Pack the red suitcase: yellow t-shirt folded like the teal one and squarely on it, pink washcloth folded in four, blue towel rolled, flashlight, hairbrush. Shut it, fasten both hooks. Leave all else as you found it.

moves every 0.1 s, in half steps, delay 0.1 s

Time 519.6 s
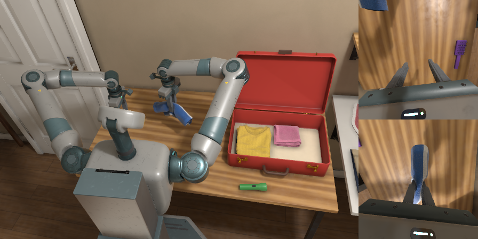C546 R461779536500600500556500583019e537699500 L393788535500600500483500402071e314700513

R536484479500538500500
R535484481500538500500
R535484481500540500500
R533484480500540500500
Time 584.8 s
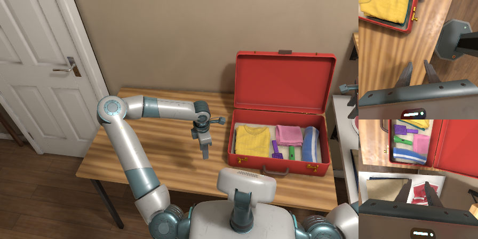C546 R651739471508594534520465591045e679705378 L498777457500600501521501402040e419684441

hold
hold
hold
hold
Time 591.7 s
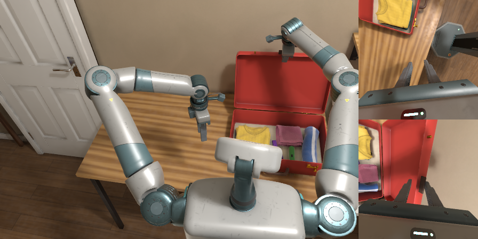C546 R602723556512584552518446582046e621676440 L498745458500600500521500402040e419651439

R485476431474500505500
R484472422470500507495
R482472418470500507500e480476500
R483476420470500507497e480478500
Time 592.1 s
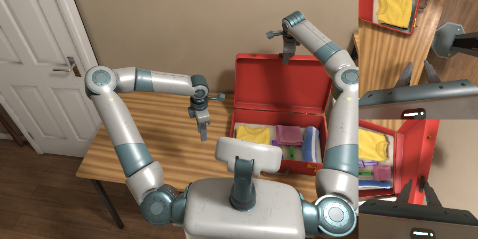C546 R600719545509592539520460589041e621673438 L498745458500600500521500402040e419651439

R486480426474500505500
R486484432479500504495
R489488442486500502500
R492492451494500501495
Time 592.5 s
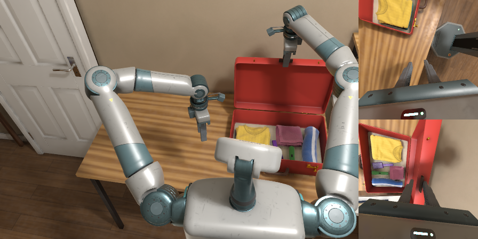C546 R597716533506596526521473594033e620669437 L498745458500600500521500402040e419651439

R493496460
R493498462502500501495
R491500458503500500500
R491502453506500499495
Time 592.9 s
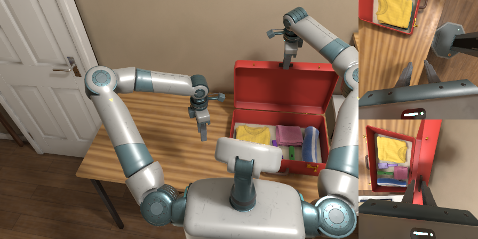C546 R596716527506597525521474594023e626668434 L498745458500600500521500402040e419651439

R489506444507500498500e549490469
R489510439508500499497e552488464
R486514432510500500500
R486516432511500498500
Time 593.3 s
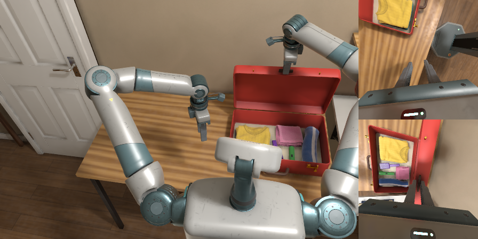C546 R594717518507595529520470593015e634666428 L498745458500600500521500402040e419651439

R490512450
R493506472
hold
hold
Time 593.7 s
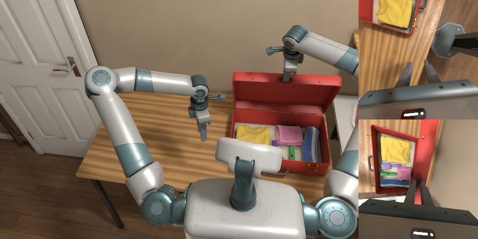C546 R592719511508594534520465592015e641665423 L498745458500600500521500402040e419651439

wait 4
R501496496
hold
hold
R498500489503500500522
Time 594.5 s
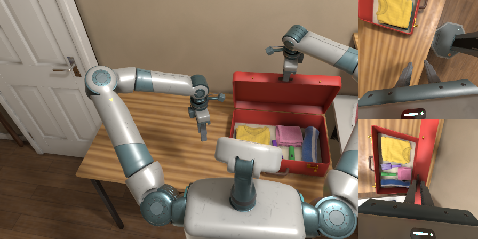C546 R592719511508594533520466592015e642665423 L498745458500600500521500402040e419651439

R497504480506500499540
R495510471508500499528
R495514464510500497517
R491522453511500498500
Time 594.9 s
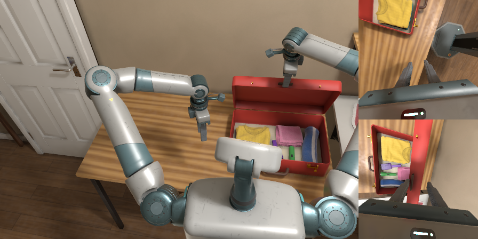C546 R592720508508593535520464591061e644665421 L498745458500600500521500402040e419651439

R488530443511500498512
R485540434511500498500
R486546429510500497500e530508477
R485550431510500497500
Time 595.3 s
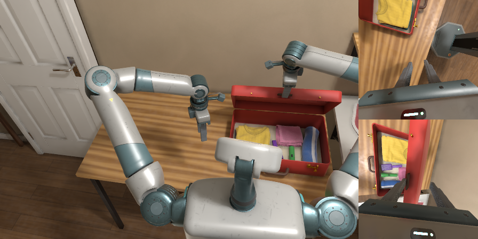C546 R590724500509590542519457588084e649666417 L498745458500600500521500402040e419651439

R487550435508500499500
R486550439508500499500
R488552443506500499504
R488554446506500499500
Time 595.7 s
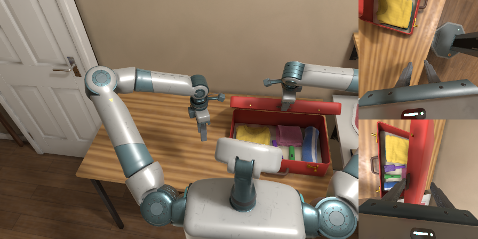C546 R588733489510588547519452586085e654668414 L498745458500600500521500402040e419652439

R489554449507500498500
R489556452507500498500
R491558453507500498500e503524510
R491562456507500498500e503528512
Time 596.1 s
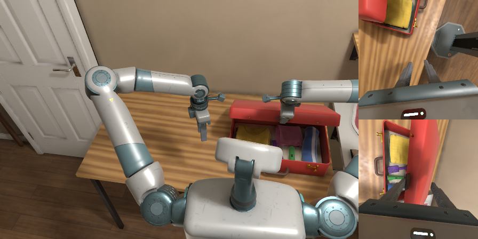C546 R586742481511585551518448583089e656671414 L498745458500600500521500402040e419652439

R491564458508500499500e502530514
R492566461
R492568464507500498500
R493570467507500498500
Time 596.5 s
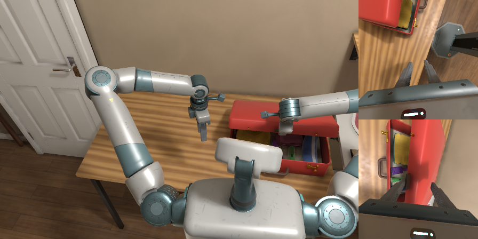C546 R585753474512583554518444581089e656676416 L498745458500600500521500402040e419651439

R493574470508500499500
R493576472508500499500
R495578474508500499500
R495574476508500499500
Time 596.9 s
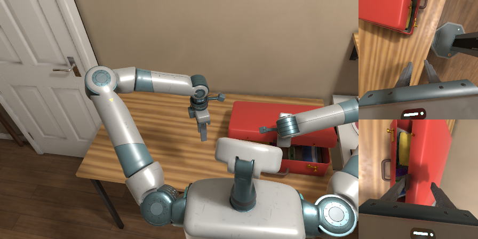C546 R583765469513581558518441579089e655685420 L498745458500600500521500402040e419651439

R496568482507500498500e489556524
R496556485
R497548490504500498500
R499538492
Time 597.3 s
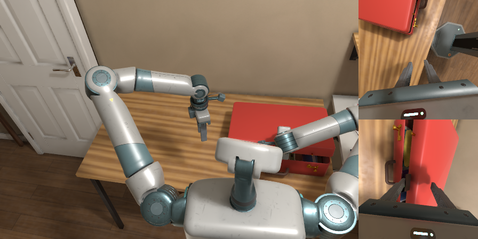C546 R583777466514578561517437576089e653695425 L498745458500600500521500402040e419652439

R499534494503500500500
R501526496
R500522497
R500520497
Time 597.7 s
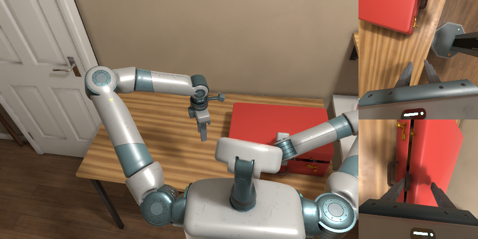C546 R583784465514577563517436575089e652701426 L498745458500600500521500402040e419651439

R500518497
R501516498
R500512500
R500510500
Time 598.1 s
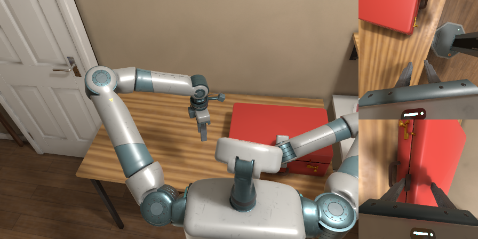C546 R583787465514577562517436575089e652704427 L498745458500600500521500402040e419651439

hold
R500502500
hold
hold
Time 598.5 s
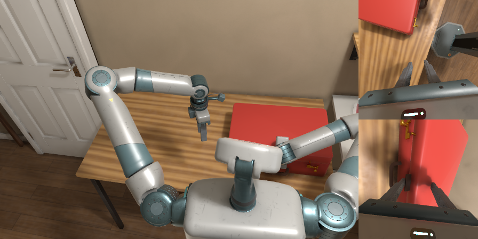C546 R583789465514577562517436575089e651705427 L498745458500600500521500402040e419652439

L508514499496490492500
L518528499494482485500
L524540498491474478500
L527544498489472474500
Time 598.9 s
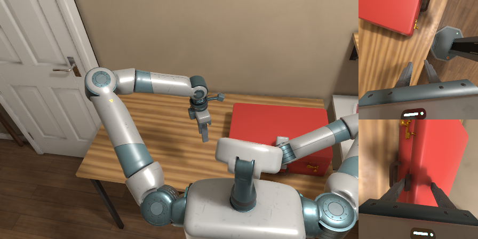C546 R583789465514577562517436575089e651705427 L500748458505600498526496404040e418653440

L527544498491470473500
L527544498489470472500
L527542498491468473500
L528542499489468472500e466550505
